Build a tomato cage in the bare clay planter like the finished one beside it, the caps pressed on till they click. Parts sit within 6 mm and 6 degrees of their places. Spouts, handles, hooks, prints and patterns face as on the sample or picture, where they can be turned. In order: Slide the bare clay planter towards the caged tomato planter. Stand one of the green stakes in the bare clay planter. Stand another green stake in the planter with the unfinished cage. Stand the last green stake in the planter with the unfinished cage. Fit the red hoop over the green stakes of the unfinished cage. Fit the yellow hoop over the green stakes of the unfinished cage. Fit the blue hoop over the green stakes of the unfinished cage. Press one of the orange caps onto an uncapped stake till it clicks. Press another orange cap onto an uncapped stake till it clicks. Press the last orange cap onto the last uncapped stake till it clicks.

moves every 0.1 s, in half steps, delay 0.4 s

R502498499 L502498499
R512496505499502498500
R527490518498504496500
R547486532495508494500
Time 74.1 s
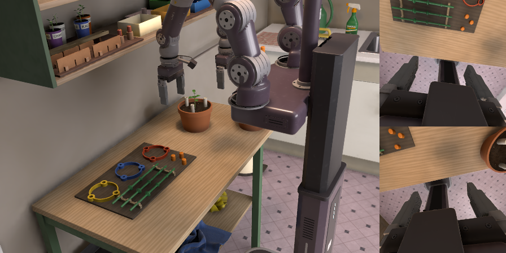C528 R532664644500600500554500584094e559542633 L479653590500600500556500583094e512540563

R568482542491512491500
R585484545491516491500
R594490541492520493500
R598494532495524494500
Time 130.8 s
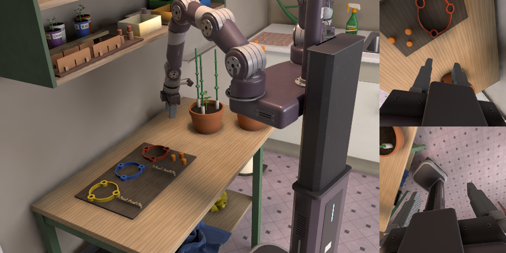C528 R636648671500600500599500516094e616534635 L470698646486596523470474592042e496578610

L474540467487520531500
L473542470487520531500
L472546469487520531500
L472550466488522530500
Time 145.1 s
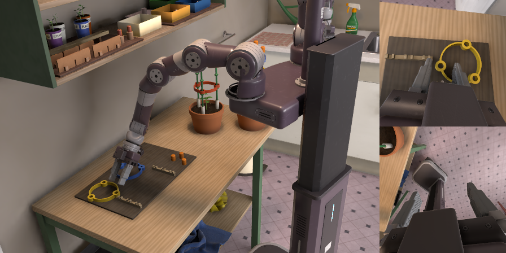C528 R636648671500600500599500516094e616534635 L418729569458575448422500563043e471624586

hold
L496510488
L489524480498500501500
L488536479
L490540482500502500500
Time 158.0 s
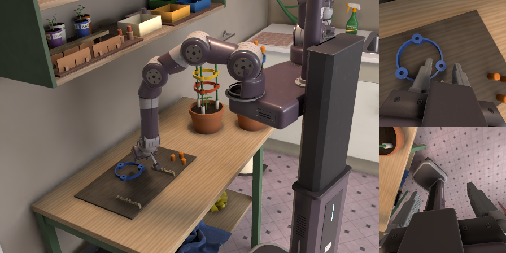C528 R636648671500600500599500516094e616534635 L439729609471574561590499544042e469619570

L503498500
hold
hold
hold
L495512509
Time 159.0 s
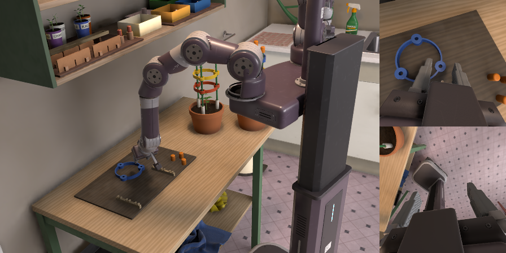C528 R636648671500600500599500516094e616534635 L438730610471574560590500544042e469620571

L502514499
hold
hold
L503498500500500500496
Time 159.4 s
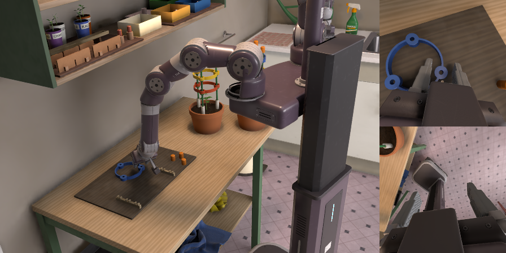C528 R636648671500600500599500516094e616534635 L436738614471575560590500544042e471628573

hold
L502498499500500500462
hold
hold
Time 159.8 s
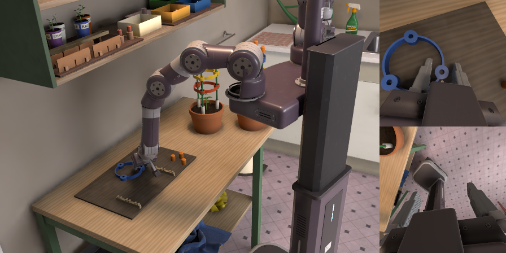C528 R636648671500600500599500516094e616534635 L436740614471574560590500544042e471631573

hold
hold
hold
L502476499
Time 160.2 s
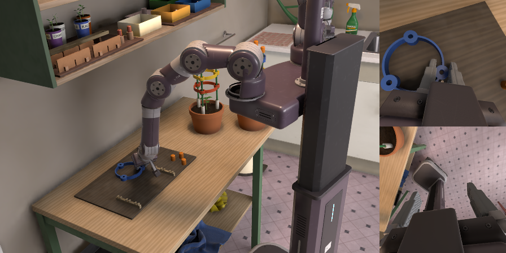C528 R636648671500600500599500516094e616534635 L436740614471575560590500544027e471631573

L503452500
L508432509
L518422522498498501500
L533416538496496501500
L544416552494494502500
L548418556494494502500
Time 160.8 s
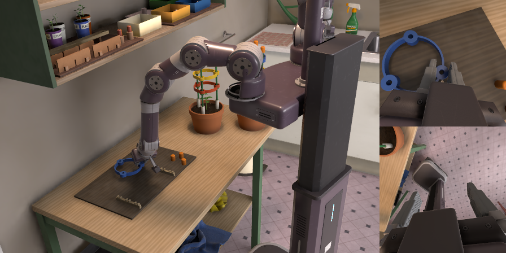C528 R636648671500600500599500516094e616534635 L436736614470575560590500544027e470626574

L549418558495494504500
L550416555495496504500
L550414555495496504500
L549414553497496503500
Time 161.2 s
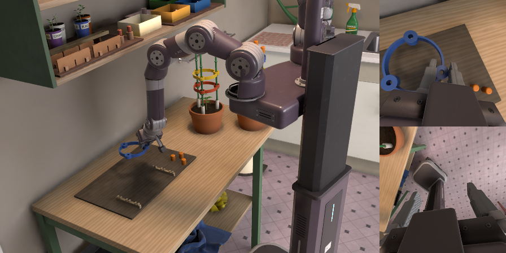C528 R636648671501600500599499516094e616534635 L444717623467576556588503548027e474607582

L549414553497496503500
L547414555498498504500
L547412555498498504500
L547412552498498504500
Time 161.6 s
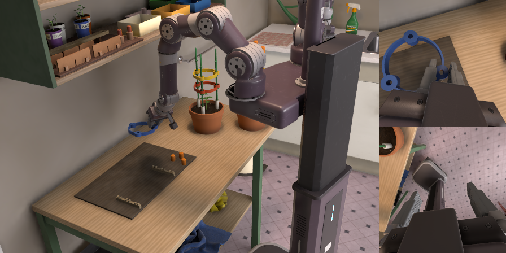C528 R636648671501600500599499516094e616534635 L453701633463577552586507550027e485589594

L549412551498498504500
L547412552500498503500
L547412552501500502500
L547412552503500503500
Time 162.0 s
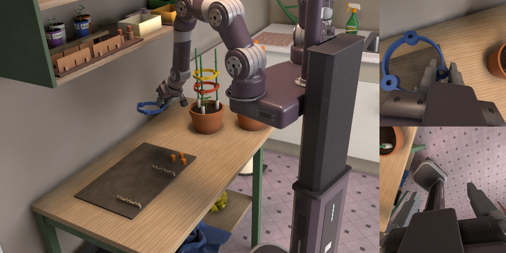C528 R636648671501600500599500516094e616534635 L464681646459577549584511553027e500572600

L550412552503500503500
L551414554504500502500
L553416555506502501500
L554418557507502499500
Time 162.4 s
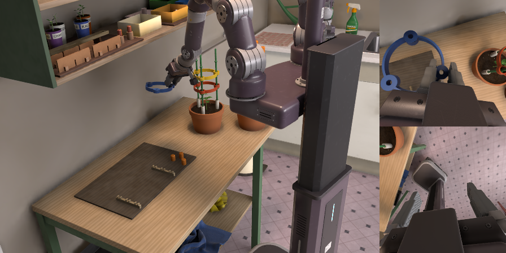C528 R636648671500600500599500516094e616534635 L473665655457576548583513554027e513559600

L558424559506504498500
L563430562506506498500
L567438564507508497500
L574452569508510494500
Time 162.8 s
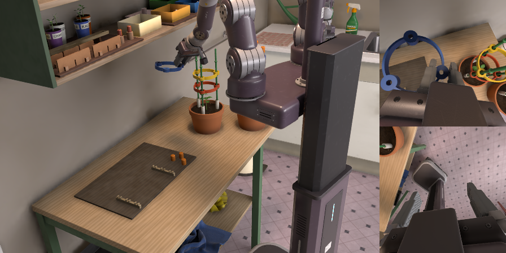C528 R636648671500600500599500516094e616534635 L485644668456574551583513554027e524548599

L578466571507510492500
L581484574506512492500
L582502572504516492500
L578520568501516492500
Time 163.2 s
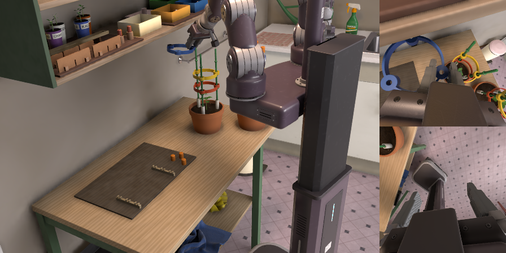C528 R636648671500600500599500516094e616534635 L500630682460572556586509551027e531542598

L565532558499514493500
L541540534499510496500
L514538511500506497500
L502524499
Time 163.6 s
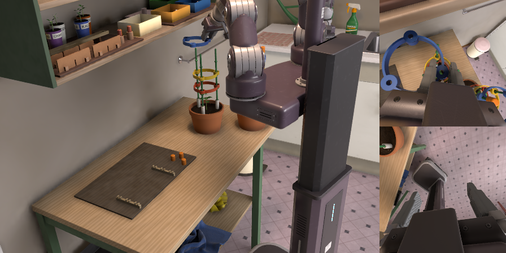C528 R636648671500600500599500516094e616534635 L517629698469573561590503542027e537546605

hold
hold
hold
hold
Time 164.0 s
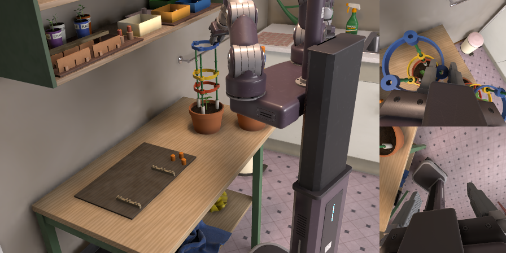C528 R636648671500600500599500516094e616534635 L525637705475574562593500537027e540552612

hold
L496498495
hold
L496498495
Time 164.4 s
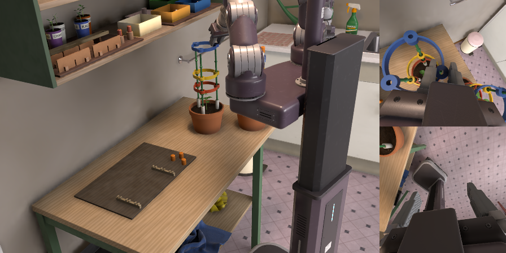C528 R636648671500600500599500516094e616534635 L525637705475574562593500537027e540553612

hold
hold
hold
L501506502
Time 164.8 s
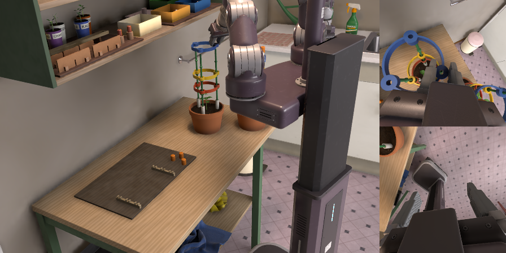C528 R636648671500600500599500516094e616534635 L525637705475574562593500537027e539553612

L499514506498498501500
L499516506
L500514503500500500500
L500514497
L499512496
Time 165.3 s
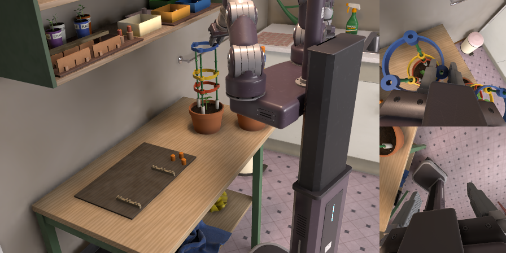C528 R636648671500600500599500516094e616534635 L524638705475574562593500537027e539553613

L499508496
hold
L500498497
hold
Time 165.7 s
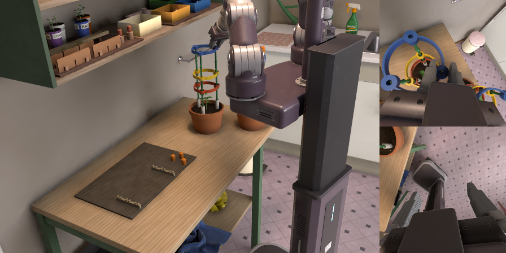C528 R636648671500600500599500516094e616534635 L525642706475575561593501537027e539556615

L500500497
L499512496
L499524496
L499532496
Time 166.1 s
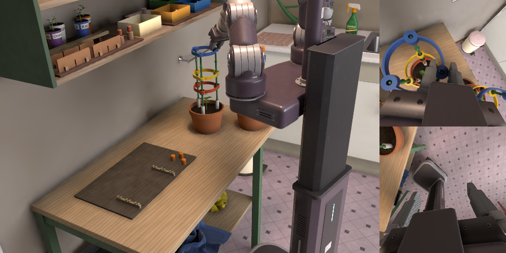C528 R636648671500600500599500516094e616534635 L524643706475575561593501537027e539556616

L502534496500502500500
L502530496
L501526494
L499520496
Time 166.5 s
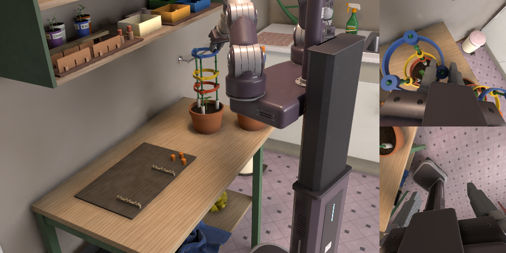C528 R636648671500600500599500516094e616534635 L524646706475575561593501537027e539558617

L499516496
hold
hold
hold
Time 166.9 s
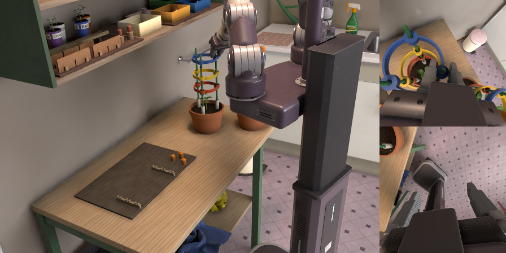C528 R636648671500600500599500516094e616534635 L525652706475575561593501537027e539562619

L500500497500500500515
hold
L499498498
hold
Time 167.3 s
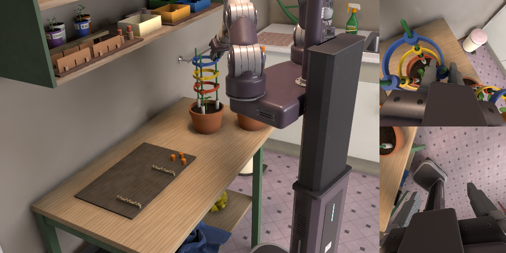C528 R636648671500600500599500516094e616534635 L525655705475575562593501537027e539563620

hold
hold
L503490487
L509476472
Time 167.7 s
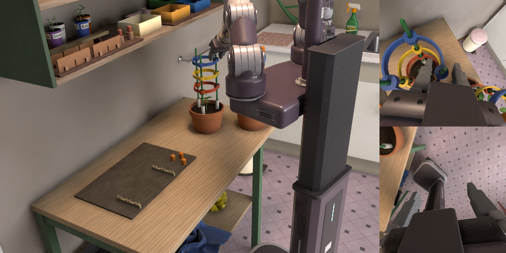C528 R636648671500600500599500516094e616534635 L525655705475575561593501537042e539563620

L517464458
L521458447
L518464436500494497497
L512482429498482494500
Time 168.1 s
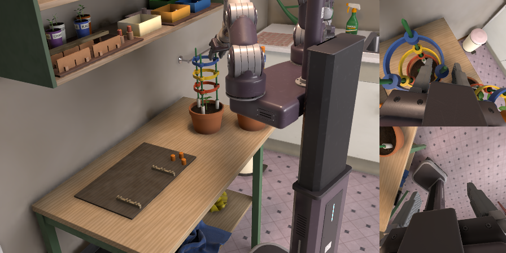C528 R636648671500600500599500516094e616534635 L525654705475575562593501537042e539562619

L503506431495474491500
L491526438494468489500
L483540444493464488500
L480546450493462488500
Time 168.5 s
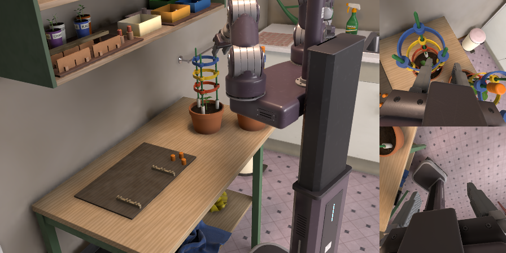C528 R636648671500600500599500516094e616534635 L529646693474575561592499540039e542553611

L475550453494462489500
L472552456494464489500
L468556457494464489500
L464556459494462489500
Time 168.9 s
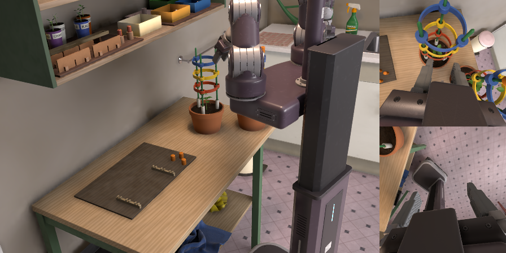C528 R636648671500600500599500516094e616534635 L527652681467580551579495560039e543551608

L463560461492462491500
L460564460494464492500
L456566461494464492500
L454568460494464492500
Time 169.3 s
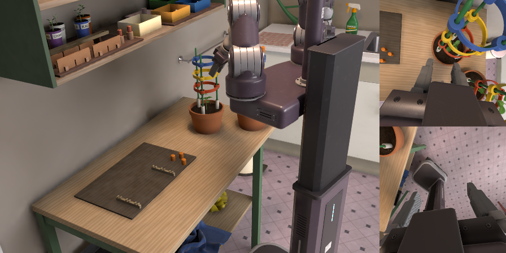C528 R636648671500600500599500516094e616534635 L521664672461584537559492580039e542555612

L454570460497462493500
L452574457498462494500
L451576455496462495500
L451578452496464495500
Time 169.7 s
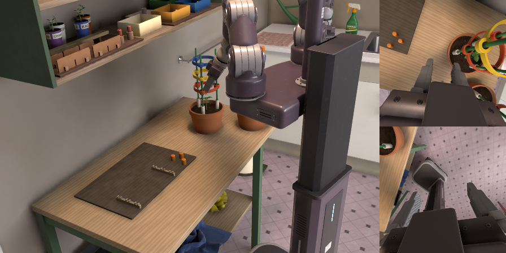C528 R636648671500600500599500516094e616534635 L512678664458588521534494594039e538564618

L451580449498464494500
L450580448499462496500
L450582445499462496500
L453580443499462496500
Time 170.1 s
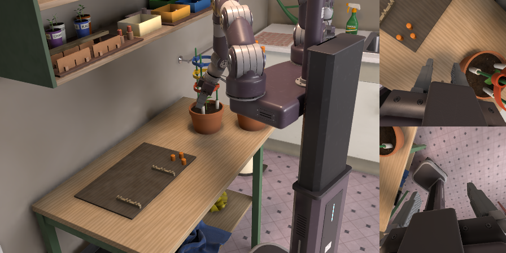C528 R636648671500600500599500516094e616534635 L501694655458591506506496600039e530576624

L455578441499464498500
L458576442499466498500
L466564448500470497500
L476546461502476499500
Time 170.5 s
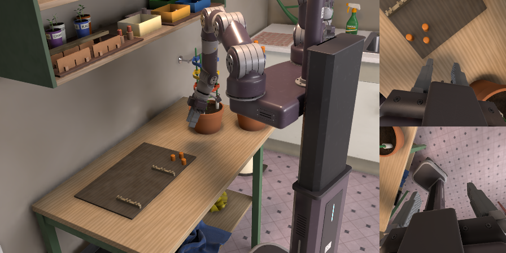C528 R636648671500600500599500516094e616534635 L491712644462592493478498598039e520591627

L487526477500486500500
L495510491
L499500496
hold
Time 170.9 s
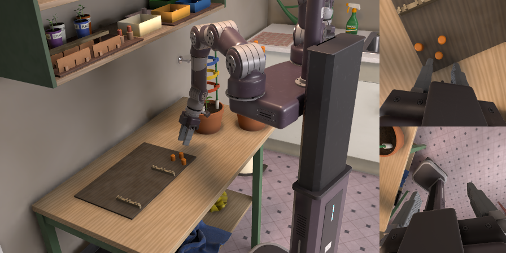C528 R636648671500600500599500516094e616534635 L483726634466593484457500590039e510606625

hold
L495512494
L490526490
L490534490
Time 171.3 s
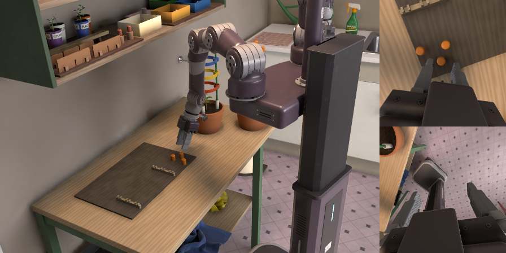C528 R636648671500600500599500516094e616534635 L481730631467593482451500587039e508610624

L494536492
L499532496
L502524499
L502512499
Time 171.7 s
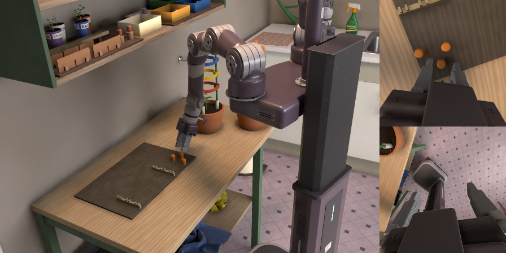C528 R636648671500600500599500516094e616534635 L480734630467593482451500587039e507612624

hold
hold
L499498498500500500491
hold
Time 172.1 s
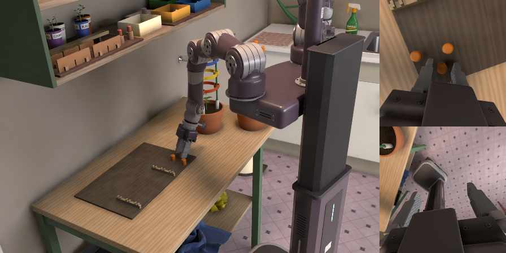C528 R636648671500600500599500516094e616534635 L479740630467593482451500587039e506619623

hold
hold
L500498497500500500470
hold
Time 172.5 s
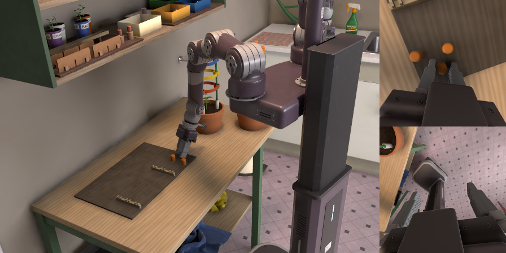C528 R636648671500600500599500516094e616534635 L479740630467593482451500587030e506620623

hold
hold
hold
hold
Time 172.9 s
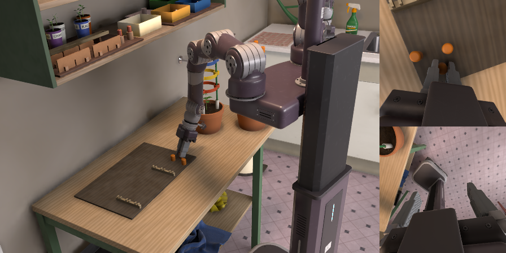C528 R636648671500600500599500516094e616534635 L479740630467593481451500587019e506620623

L500478497
L503452497501502502500
L508430504500504503500
L514418511494508505500
L526410525486512509500
L536408535483516511500
L543406540484520508500
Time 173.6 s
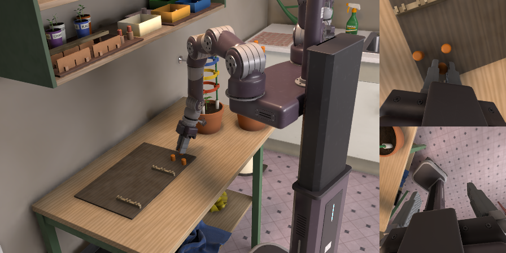C528 R636648671500600500599500516094e616534635 L479736630467593482452499588019e506615623

L546406540484520505500
L546408537485518504500
L546408537486518501500
L547408539489518499500
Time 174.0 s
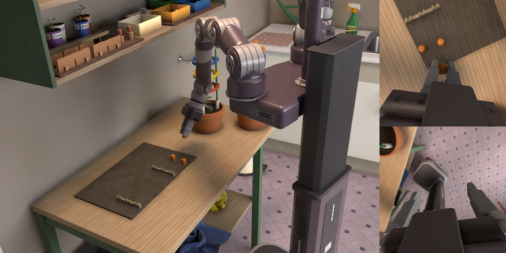C528 R636648671500600500599500516094e616534635 L486715636458588479462504592019e515600627

L547408539492520496500
L546408540493520495500
L545406543493520495500
L544408544495522491500
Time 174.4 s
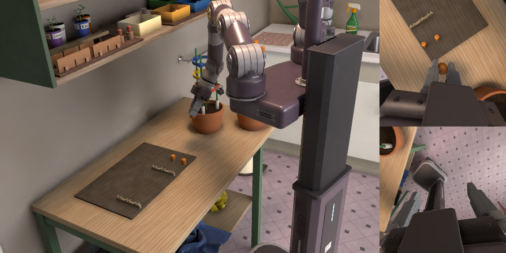C528 R636648671500600500599500516094e616534635 L495695645453585477475512596019e526586628

L542408546497522490500
L542408548500522490500
L540408552502524490500
L537410552504526489500
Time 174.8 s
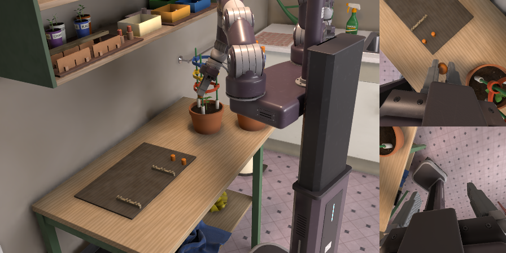C528 R636648671500600500599500516094e616534635 L505676654452586480491517598019e535572625

L535410556504528489500
L533414563507530489500
L530420568510530490500
L527426578512532490500
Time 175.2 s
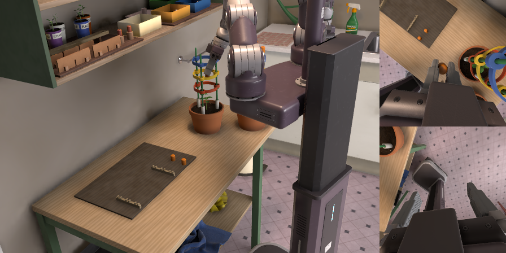C528 R636648671500600500599500516094e616534635 L514657665456589489509517598019e539562619

L522440588514532491500
L516466595515530496500
L512494594514524499500
L507518566510516500500
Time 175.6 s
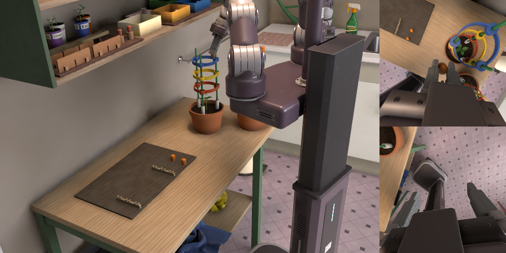C528 R636648671500600500599500516094e616534635 L521639680462593503532510594019e541556615

L502530534
L498522510503502500500
hold
hold
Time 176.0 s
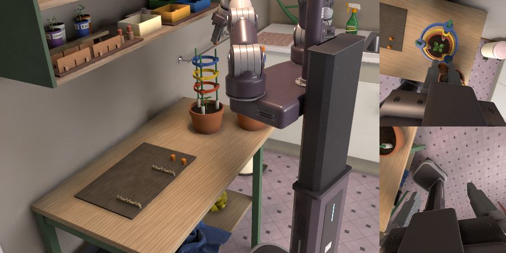C528 R636648671500600500599500516094e616534635 L525633699468593518550501587019e542563621

hold
L500508500
L499518506497500500500
L498520504
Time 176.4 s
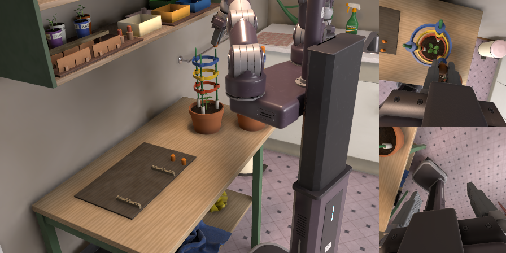C528 R636648671500600500599500516094e616534634 L525637702468593520552500586019e542567624

L499516498
L501514494
L501512494
hold
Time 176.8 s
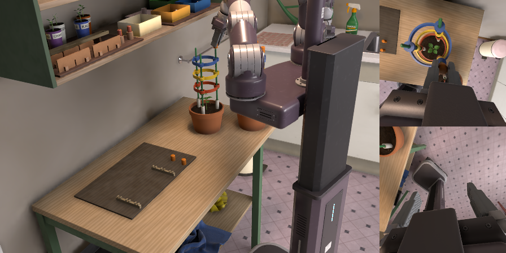C528 R636648671500600500599500516094e616534635 L525640703468593518552501586019e542570625

hold
hold
L500506497
L497514497
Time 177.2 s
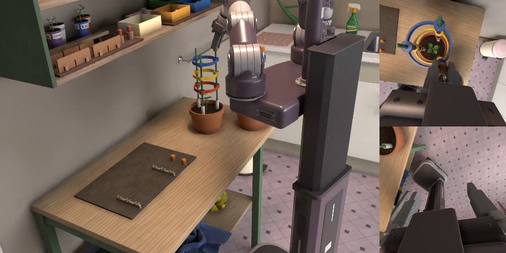C528 R636648671500600500599500516094e616534635 L525643703468593519552501586019e542571626

L497518497
L497524497
L497526497
hold
hold
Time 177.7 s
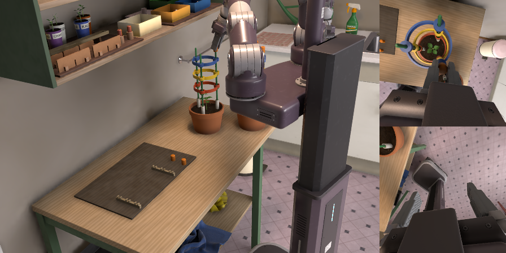C528 R636648671500600500599500516094e616534635 L525643703468593519552500586019e542571626

L496528495
L493532495
L493534495
L493536495
